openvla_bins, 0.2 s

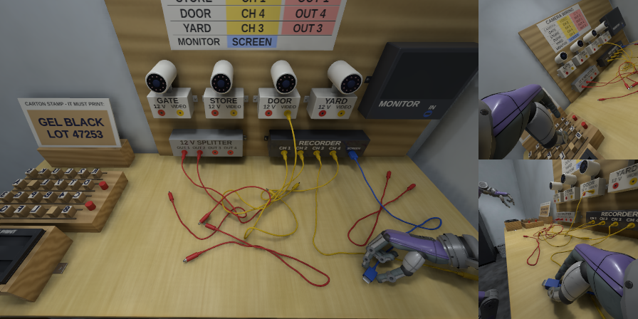R 310 253 462, -56 78 27, -62 -62 48, 9, tips 18 29 124, 15 63 126, 6 44 74, -10 40 66. L -460 77 347, 14 45 88, -35 86 -38, 17, tips 15 -24 124, 16 -69 125, 6 -43 74, -10 -40 66. Base. Head 0 43. Camera 513, 0 -74 -68

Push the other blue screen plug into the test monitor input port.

128 128 128 128 128 128 0 128 130 128 128 127 128 128 128 128 128 128 128 128 128 128 128 128 128 45 128 128 128 128 128 128 128 128 128 128 128 128 128 128 128 128 128
